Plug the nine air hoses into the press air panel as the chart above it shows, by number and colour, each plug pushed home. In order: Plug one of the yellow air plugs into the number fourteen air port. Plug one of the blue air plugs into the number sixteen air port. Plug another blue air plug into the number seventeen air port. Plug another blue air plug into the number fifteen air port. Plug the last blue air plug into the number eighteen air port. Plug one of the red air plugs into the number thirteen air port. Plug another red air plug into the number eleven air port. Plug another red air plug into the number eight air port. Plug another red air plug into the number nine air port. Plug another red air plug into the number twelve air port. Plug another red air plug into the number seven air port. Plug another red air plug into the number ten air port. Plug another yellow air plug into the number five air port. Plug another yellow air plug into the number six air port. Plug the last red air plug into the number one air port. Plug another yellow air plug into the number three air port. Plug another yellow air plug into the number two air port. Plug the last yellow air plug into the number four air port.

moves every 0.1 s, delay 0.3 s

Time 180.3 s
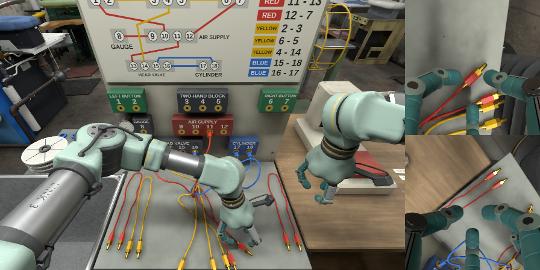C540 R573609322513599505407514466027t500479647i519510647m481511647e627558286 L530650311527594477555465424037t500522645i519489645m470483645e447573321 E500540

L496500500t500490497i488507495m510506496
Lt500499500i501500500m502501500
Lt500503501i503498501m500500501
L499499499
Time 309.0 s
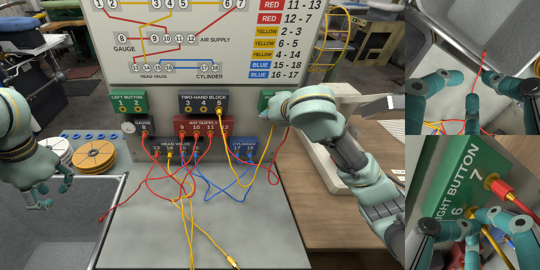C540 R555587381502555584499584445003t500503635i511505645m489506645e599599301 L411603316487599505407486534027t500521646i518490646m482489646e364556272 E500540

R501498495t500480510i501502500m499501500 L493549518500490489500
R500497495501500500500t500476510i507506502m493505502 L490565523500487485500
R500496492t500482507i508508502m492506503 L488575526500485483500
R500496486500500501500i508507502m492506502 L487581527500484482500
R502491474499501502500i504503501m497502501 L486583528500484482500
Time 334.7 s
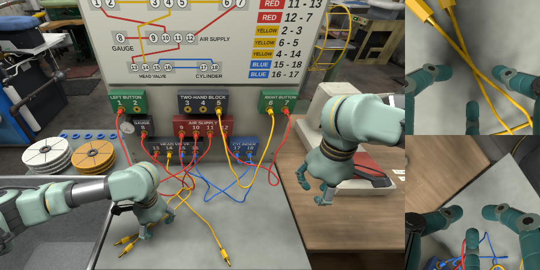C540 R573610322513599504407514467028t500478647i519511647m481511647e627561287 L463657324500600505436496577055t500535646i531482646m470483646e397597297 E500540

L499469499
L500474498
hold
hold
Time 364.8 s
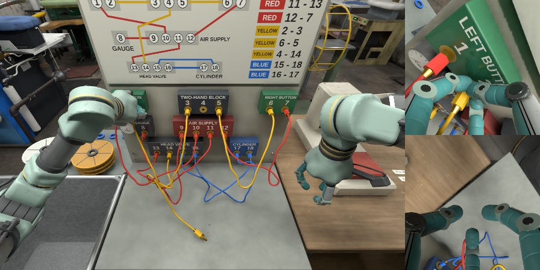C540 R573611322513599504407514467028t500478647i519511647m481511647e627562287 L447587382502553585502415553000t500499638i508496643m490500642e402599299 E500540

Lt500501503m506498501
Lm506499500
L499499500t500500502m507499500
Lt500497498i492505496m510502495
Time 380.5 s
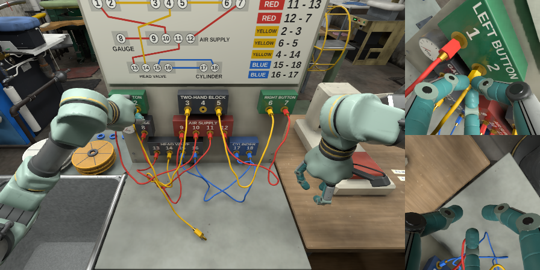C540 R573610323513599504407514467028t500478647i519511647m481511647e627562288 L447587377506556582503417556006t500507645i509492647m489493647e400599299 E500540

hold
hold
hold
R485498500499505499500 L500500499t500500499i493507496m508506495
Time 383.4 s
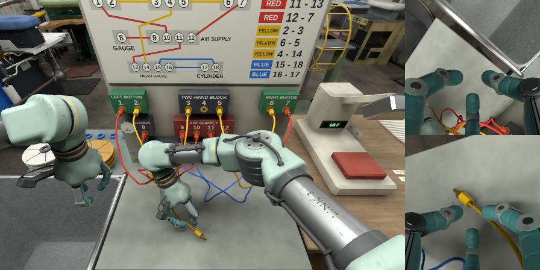C540 R490652324536588470432547556028t500478647i519511647m481511647e531575317 L429611322487599504407486534028t500521647i519489646m481489647e375560288 E500540

hold
L503498499
R502498499
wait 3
R510501491504496505500i499500500m501500500
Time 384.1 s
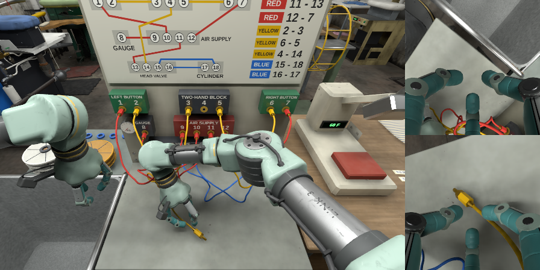C540 R490652324536588470432547556028t500478647i519511647m481511647e531576317 L430611322487599504407486534028t500521647i519489646m481489647e375560288 E500540

R518502483508492511500t500504499i495497498m505497498
R523505479510490515500t500502499i498499499m503499499
R520508481509492514500t500501500i501500500m499500500
R514511486506494510500i502501501m498501501
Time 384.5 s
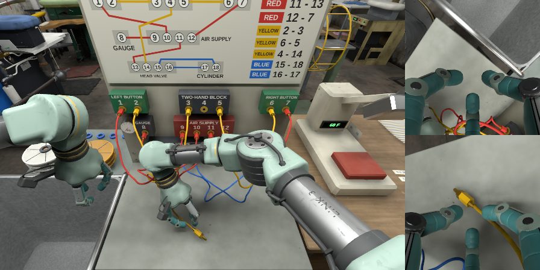C540 R491652323535589472431545556027t500478647i518511647m482511647e532575317 L430611322487599504407487534028t500521647i519489646m481489647e376560288 E500540

R507513492
R503513496
R501512498e501515496
R501509499
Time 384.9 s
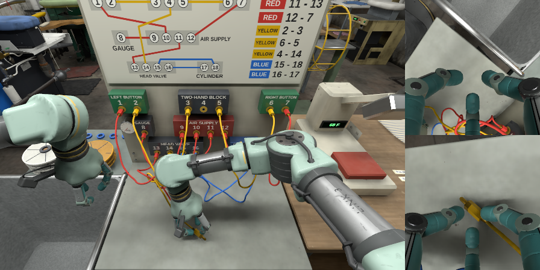C540 R496655318525595483421530553024t500480646i518510646m483510646e547577320 L430610322487599504407486534028t500521647i519489646m481489647e375560289 E500540

hold
R502503499t500504500i496498500m505498500
hold
Rt500499500i495498500m505497500
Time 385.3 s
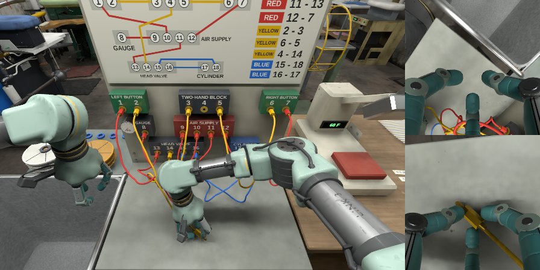C540 R497659318524596484420529552025t500480646i518510647m482510647e550581319 L430611322487599504407487534028t500521647i519489646m481489647e375560288 E500540

Ri495497500m505497500
Rt500502499i497498498m503498498
Rt500508498i493496496m508496496
Rt500509497i492496495m509496495
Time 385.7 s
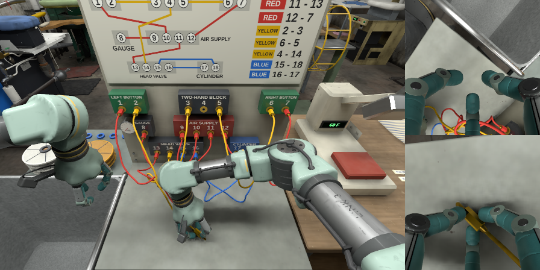C540 R497660318524596484420529552018t500481646i514508647m486508647e549582319 L430611322487599504407486534028t500521647i519489646m481489647e375560289 E500540

Rt500508497i491496495m510495495
R501497499t500508497i490495495m511494494
R501493499t500508497i490495495m512493493
R501487499i489495494m513492492
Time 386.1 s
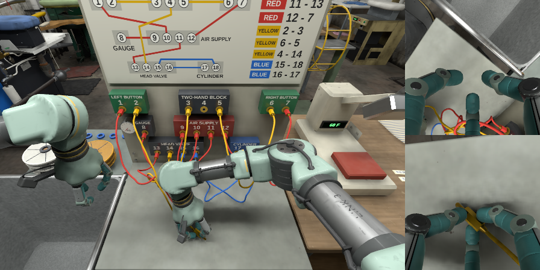C540 R497660318524596484420529552015t500484646i513507646m487508647e549582319 L430611322487599504407487534028t500521647i519489646m481489647e375560289 E500540

R501482499t500508496i488496493m514491491
R501481499i488497494m513492492
hold
hold
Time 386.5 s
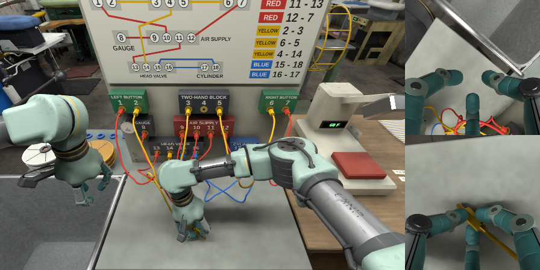C540 R497658318524596484420529552012t500485646i513505645m488507646e549581319 L430611322487599504407487534028t500521647i519489646m481489647e375560288 E500540

R501496498i488498495
hold
hold
hold
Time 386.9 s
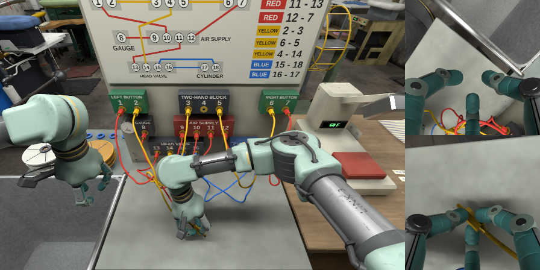C540 R497654318524596484420529552012t500485646i513505645m488507646e550577320 L430611322487599504407486534028t500521647i519489646m481489647e375560289 E500540

R501486501501496501500
R502471503503490502500i486498494
R503447507505479504500
R504429511506469505500e515455507
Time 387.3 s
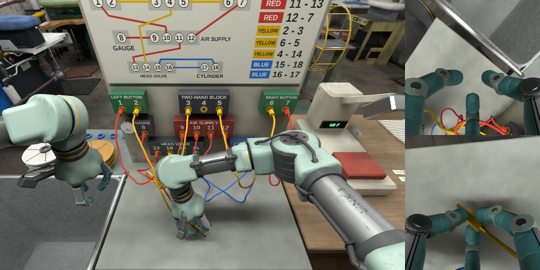C540 R497654318524596484420529552012t500485645i513506645m488507646e550577320 L430611322487599504407486534028t500521647i519489646m481489647e375560288 E500540

R505415516508459505500
R506409520509452504500t500509495i486497493m515491491
R506408525511447501500t500511495i484496492m517490490
R506410529513443498500t500512494i482495490m519489488e518455499
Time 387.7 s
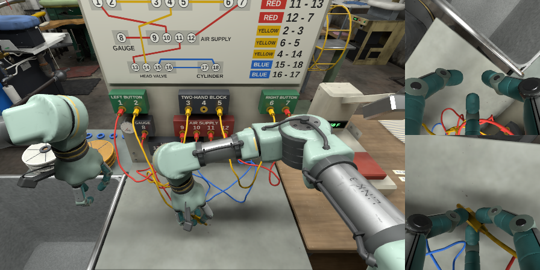C540 R497639320522597494409523535012t500485645i512506645m488507646e552568322 L430611322487599504407487534028t500521647i519489646m481489647e375560288 E500540

R506416535515439494500t500513493i481495489m520488487
R507422541517436490500
R508434547518435485500i482495490e516496498
R508446551520436480500
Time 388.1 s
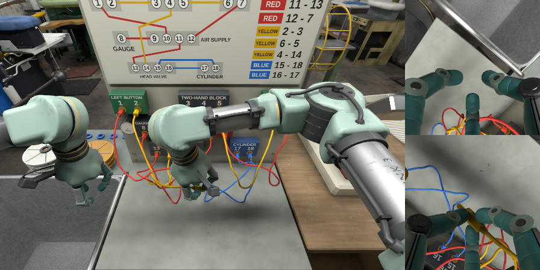C540 R499612329518597517403520484012t500486645i512506645m488507646e558551322 L430611322487599504407487534028t500521647i519489646m481489647e375560289 E500540

R508461554521440476500e513529501
R507473557521444474500e511544501 Le501501501
R507485557519454475500e508546500
R506496553516465479500e506552498
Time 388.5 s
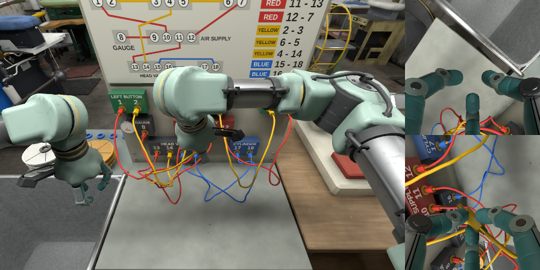C540 R500591345510589544438541433012t500486645i512506645m487507646e563546322 L430610322487599504407486534028t500521647i519489646m481489647e375559289 E500540

R506503544511478486500
R504504534506488492500
R503504521
hold
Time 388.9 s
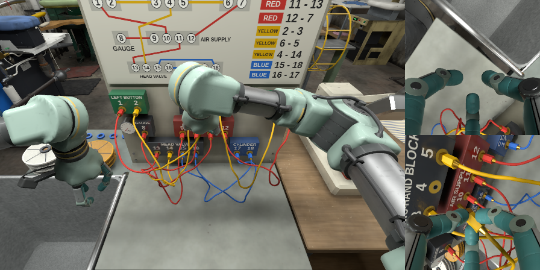C540 R501587362504577564487564424012t500486645i511506645m487507646e566559322 L430611322487599504407487534028t500521647i519489646m481489647e375560288 E500540

R501500502501499500500i482496491m521489487
hold
hold
hold
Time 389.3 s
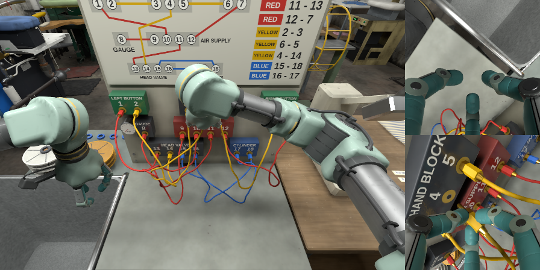C540 R502589370504575566496567425012t500486645i511506645m487507646e566567321 L430612322487599504407487534028t500521647i519489646m481489647e375561288 E500540

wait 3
R500498498
hold
hold
R501498498
hold
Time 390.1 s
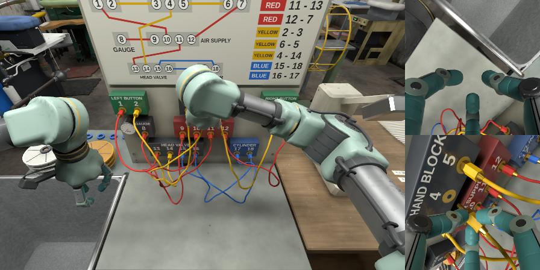C540 R502589370503574567496567426012t500486645i511507645m487507646e566568321 L430612322487599504407487534028t500521647i519489646m481489647e375561288 E500540

Rt499512494m522489486
hold
hold
hold
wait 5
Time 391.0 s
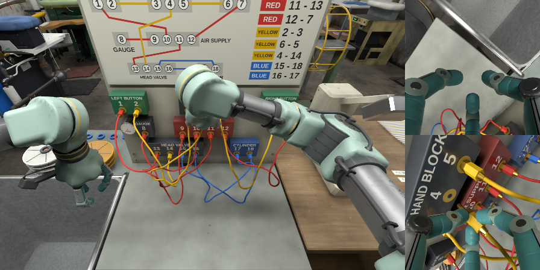C540 R502589370503574567496567426012t500486645i512507645m488507646e566568321 L430612322487599504407486534028t500521647i519489646m481489647e375561288 E500540

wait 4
Rt499511494i482496490m522490486
hold
hold
R502499505500498500500
R502500512499497500500
R502500516
R502499516
R502498514t499508496i485498493m519491488
R502498512t499505497i488499495m516493490
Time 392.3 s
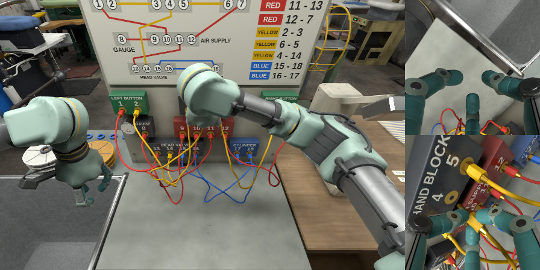C540 R502589372502575567497567425012t500487645i512507645m488508646e566569321 L430612322487599504407486534028t500521647i519489646m481489647e375561288 E500540

R502498510t499505497m518492489
R502497508t499505498m520491488
R503497506t499506497i485497493m521489487
Rt499507496i482495491m522488485
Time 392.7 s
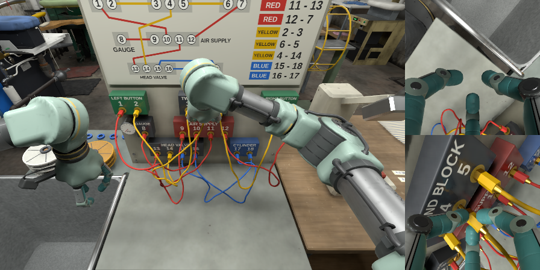C540 R502589377501575566498566425012t500487645i512508646m487508646e565570321 L430612322487599504407487534028t500521647i519489646m481489647e375561288 E500540

Rt499508496i480494489m524488484
Rt499506497i479493488m523489485
Rt499506498m521490487
Rt499505498
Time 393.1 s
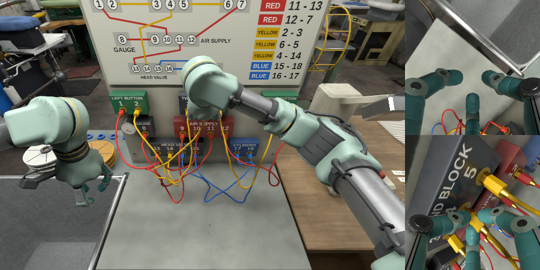C540 R502589379501575566498566425010t500489643i513509646m489508645e564570321 L430612323487599504407486534028t500521647i519489646m481489647e375561289 E500540

R503500501501500500500t499508496i475491485m527487481
R503500500505500500500t499516490i467485474m535482470
R504501500511500500500t499517489i466484472m536482468e504518497
R504502500517500500500t499516490i465484472
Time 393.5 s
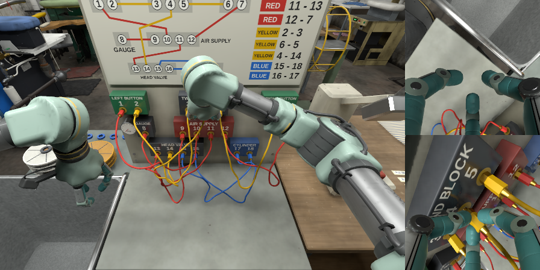C540 R502589379501575566498566425010t500490643i512509646m489508645e564570321 L430612323487599504407486534028t500521647i519489646m481489647e375561289 E500540

R504502501520500500500t499514492i465484471m536483468
R504501503521500500500t499512493
R504499506519500500500t499512493i464484470m535484469
R504498509t499511493m535485470
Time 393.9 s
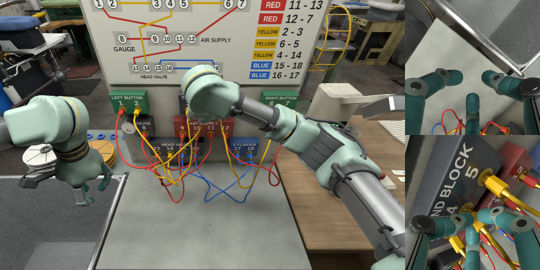C540 R502588379501567574499574433007t500493641i512508646m489506645e565573321 L430611323487599504407487534028t500521647i519489646m481489647e375560289 E500540

R504497512t499510494m535487471
R505497514502501500500t499508495i466483472m535488472
R505497514499501500500t500513490i469478473m531484475
R505497512
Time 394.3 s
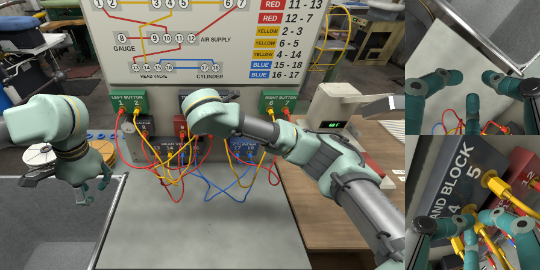C540 R502588380500554584499584446005t500495641i511510646m489505644e567579320 L430611323487599504407486534028t500521647i519489646m481489647e375560290 E500540

R505497511499502500500
R505497510t500512492
hold
Rt500511493
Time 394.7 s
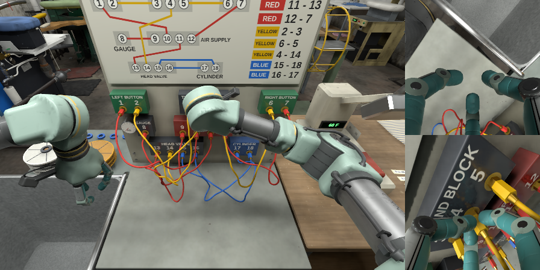C540 R502588382499555584500584445004t500497639i511511646m489504644e568578321 L430611323487599504407486534028t500521647i519489646m481489647e375560290 E500540

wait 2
R503498502t500505497i483487489m518491489
R502498496t500499500i499500500m501500500
R501498494t500498500i501500500m499501500
Rt500497500i502501500m498502500
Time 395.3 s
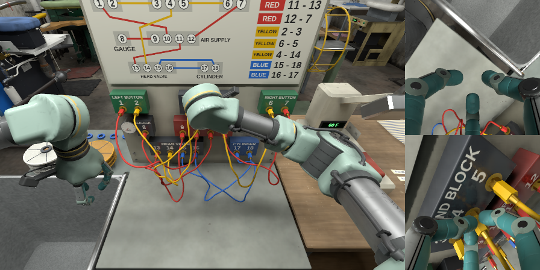C540 R502588383500556583499583444004t500498638i511511646m489504644e567578321 L430611324487599504407486534028t500521647i519489646m481489647e375561291 E500540

R501497490t500496501i502501500m497502500
R502495485t500492503i504501500m495504501
R504491474499500501500t500488505i505500500m494506501
R508488464497502503500t500488505i504499500m496505501
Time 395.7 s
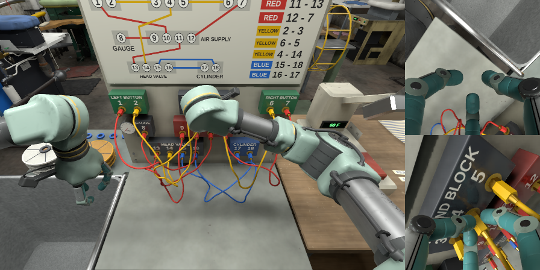C540 R502588380501555584499584445009t500495639i514512646m486505645e567578319 L430611322487599504407487534028t500521647i519489646m481489647e375560288 E500540

R520488453493506507500t500491504i503499500m498503501e514487501
R534489444488511511500t500490503i505501500m496503501e534455502
R551493438482517515500t500484502i511506500m489507501e555425498
R564498435478522518500t500484501i513507500m487508500e567418490 Le500500501
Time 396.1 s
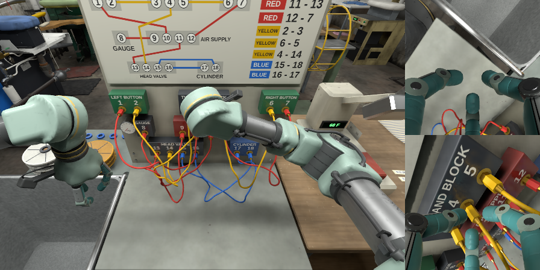C540 R503586373500556583497583444025t500482644i519512646m481511646e567578319 L430611322487599504407486534028t500521647i519489646m481489647e375560288 E500540

R572505435475526520500e569433480
R574512438474529519500t500495500e569455472 Le502506501
R575517442473531518500m498501500e568472466
R576522447472534516500e569486461
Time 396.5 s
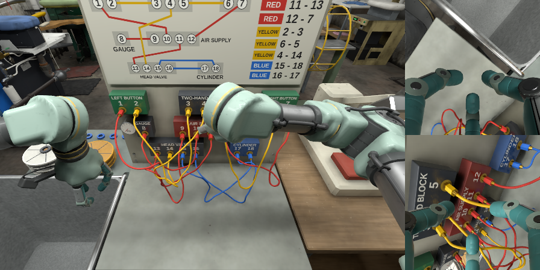C540 R517585355503569572475571434053t500465647i530517646m470517647e580562318 L430611322487599504407487534028t500521647i519489646m481489647e375560288 E500540

R578529452472536514500e569501456
R579533457472537512500
R578539463474538509500
R574542468476537507500
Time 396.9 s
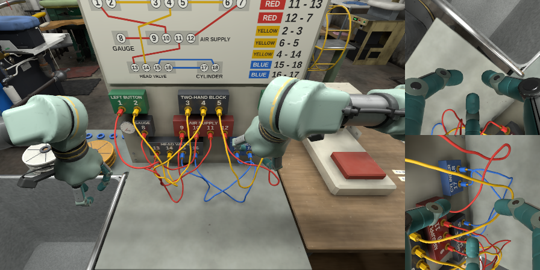C540 R539590338508587549442544431060t500462647i533519646m467519646e601549310 L429611322487599504407487534028t500521647i519489646m481489647e375561289 E500540

R565540476479533504500
R553534482483527502500
R535523489488517501500
hold
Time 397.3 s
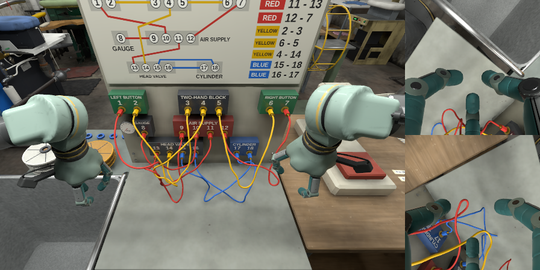C540 R562603326512597520415520451060t500462647i533519646m467519646e620553295 L429611322487599504407486534028t500521647i519489646m481489647e374561289 E500540

hold
hold
hold
hold
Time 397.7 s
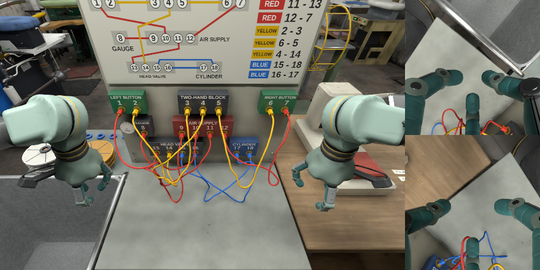C540 R573610322512599505407513466060t500462647i533519646m467519646e628556286 L429611323487599504407486534028t500521647i519489646m481489647e374561289 E500540

hold
hold
hold
R499499499
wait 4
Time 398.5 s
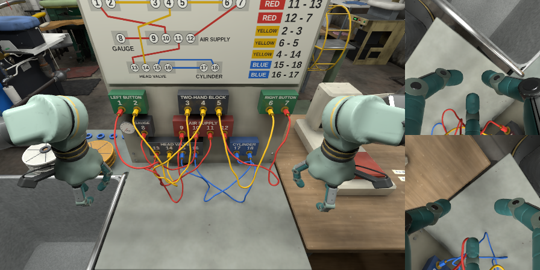C540 R574611322513599505407514466060t500462647i533519646m467519646e628556286 L429611323487599504407486534028t500521647i519489646m481489647e375561289 E500540

hold
hold
hold
hold
